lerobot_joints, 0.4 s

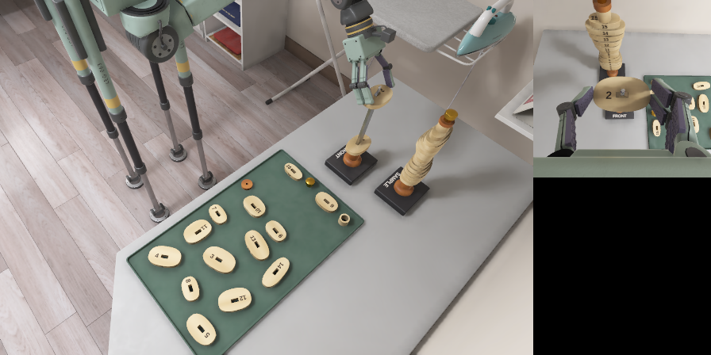R joints -89 105 75 95 79 64 -11, 772 308 310, 64 -3 -77, -1 -100 4, 89. Torso joints 607. Base. Camera 1085 -377 937, -40 40 -83, 67 74 4
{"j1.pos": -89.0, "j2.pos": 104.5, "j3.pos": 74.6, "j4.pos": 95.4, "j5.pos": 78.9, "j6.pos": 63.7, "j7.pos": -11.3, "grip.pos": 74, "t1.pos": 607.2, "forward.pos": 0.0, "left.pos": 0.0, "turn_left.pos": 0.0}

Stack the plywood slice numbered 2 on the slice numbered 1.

{"j1.pos": -90.4, "j2.pos": 99.2, "j3.pos": 81.3, "j4.pos": 100.7, "j5.pos": 85.8, "j6.pos": 57.3, "j7.pos": -13.5, "grip.pos": 68, "t1.pos": 607.2, "forward.pos": -0.1, "left.pos": 0.0, "turn_left.pos": 0.0}
